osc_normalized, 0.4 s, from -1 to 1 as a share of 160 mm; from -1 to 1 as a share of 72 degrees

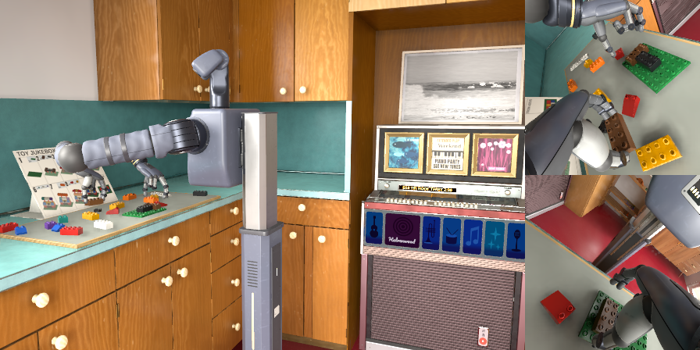R 400 -61 77, 0 0 -100, -100 -1 0, 84, tips 15 -4 124, 24 96 125, 7 96 125, -10 41 59, -21 40 54. L 550 126 79, 1 0 -100, 14 99 0, 58, tips 15 -8 124, 24 -81 125, 6 -81 125, -11 -42 56, -22 -42 51. Base. Camera -809 1490 413, 42 -90 -13, -91 -42 -1

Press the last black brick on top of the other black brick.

[0.012, -0.659, 0.016, 0.000, 0.003, 0.034, -0.77, 0.000, 0.000, 0.000, 0.000, 0.000, 0.000, 0.000, 0.000, 0.000, 0.000, -0.010, 0.026, 0.006, -0.005, 0.015, -0.290, -0.118, 0.001, -0.003, -0.007, -0.335, 0.11, -0.001, 0.007, 0.000, 0.001, -0.006, 0.000, 0.000, 0.000, 0.000, 0.001, -0.007, 0.000, 0.000, 0.000, 0.000, 0.000, 0.000, 0.000]
